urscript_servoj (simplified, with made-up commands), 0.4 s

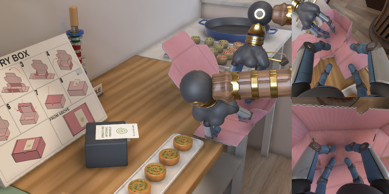R joints -19 -3 7 91 12 -84 -35, 516 -97 26, 4 21 -98, 69 70 18, 47, tips 0 -33 177, 34 0 178, 0 34 179, -35 0 179. L joints -32 -1 48 82 53 -96 -19, 505 144 80, 3 -81 -59, -100 0 -5, 90, tips 0 55 179, 55 0 179, 0 -55 179, -56 0 179. Torso joints 624. Base. Camera 158 1192 647, 45 -78 -43, -87 -50 -1
right: servoj([-0.3253, -0.0500, 0.1256, 1.5965, 0.2117, -1.4628, -0.6145])
right: rq_move(193)
right: set_thumb([0.000, -0.033, 0.177])
right: set_index([0.034, 0.000, 0.178])
right: set_middle([0.000, 0.034, 0.179])
right: set_ring([-0.035, 0.000, 0.179])
left: servoj([-0.5564, -0.0253, 0.8359, 1.4267, 0.9266, -1.6691, -0.3397])
left: rq_move(138)
left: set_thumb([0.000, 0.055, 0.179])
left: set_index([0.055, 0.000, 0.179])
left: set_middle([0.000, -0.055, 0.179])
left: set_ring([-0.056, 0.000, 0.179])
set_torso([0.624])
set_base([0.000, 0.000, 0.0000])

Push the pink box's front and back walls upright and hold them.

right: servoj([-0.3215, -0.0588, 0.1296, 1.5793, 0.2270, -1.4310, -0.6314])
right: rq_move(166)
right: set_thumb([0.000, -0.053, 0.184])
right: set_index([0.035, 0.000, 0.179])
left: servoj([-0.5281, 0.0122, 0.8606, 1.3678, 0.9283, -1.7103, -0.2943])
left: set_ring([-0.056, -0.001, 0.179])
set_torso([0.623])
set_base([0.000, 0.000, 0.0001])
